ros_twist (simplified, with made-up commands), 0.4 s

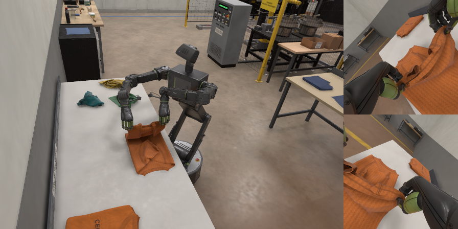R 642 -55 994, 3 5 -100, 57 82 5, 1, tips 17 44 121, 21 60 125, 4 59 124, -12 56 122, -28 58 109. L 458 71 991, 4 3 -100, -80 -60 -5, 3, tips 16 -42 122, 21 -60 125, 4 -61 125, -13 -55 121, -28 -57 109. Base. Camera 1533 828 2001, -69 -43 -58, -58 81 8

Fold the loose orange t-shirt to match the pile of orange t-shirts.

right_twist: {linear: {x: 0.001, y: 0.003, z: 0.000}, angular: {x: -0.01, y: 0.00, z: 0.00}}
right_gripper: {position: 0.000}
right_thumb: {thumb_x: 0.000, thumb_y: 0.000, thumb_z: 0.000}
right_index: {index_x: 0.000, index_y: 0.000, index_z: 0.000}
right_middle: {middle_x: 0.000, middle_y: 0.000, middle_z: 0.000}
right_ring: {ring_x: 0.000, ring_y: 0.000, ring_z: 0.000}
right_little: {little_x: 0.000, little_y: 0.000, little_z: 0.000}
left_twist: {linear: {x: 0.001, y: 0.002, z: 0.000}, angular: {x: 0.00, y: 0.00, z: 0.00}}
left_gripper: {position: 0.000}
left_thumb: {thumb_x: 0.000, thumb_y: 0.000, thumb_z: 0.000}
left_index: {index_x: 0.000, index_y: 0.000, index_z: 0.000}
left_middle: {middle_x: 0.000, middle_y: 0.000, middle_z: 0.000}
left_ring: {ring_x: 0.000, ring_y: 0.000, ring_z: 0.000}
left_little: {little_x: 0.000, little_y: 0.000, little_z: 0.000}
cmd_vel: {linear: {x: 0.137, y: 0.201}, angular: {z: 0.000}}
